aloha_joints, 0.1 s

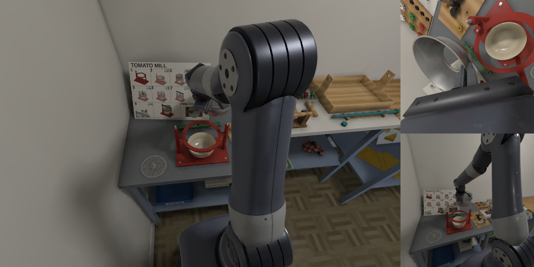R joints -5 29 92 -26 42 -32, 563 -19 248, 36 -26 -89, -73 52 -45, 4. Torso joints 577. Base. Head -12 51. Camera 16 138 777, 62 -13 -78, -21 -98 0
[-0.092, 0.505, 1.604, -0.460, 0.725, -0.555, 0.04, 0.577, 0.000, 0.000, 0.000, -0.213, 0.889]

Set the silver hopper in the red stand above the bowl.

[-0.189, 0.411, 1.725, -0.507, 0.738, -0.426, 0.00, 0.577, 0.000, 0.000, 0.000, -0.211, 0.889]
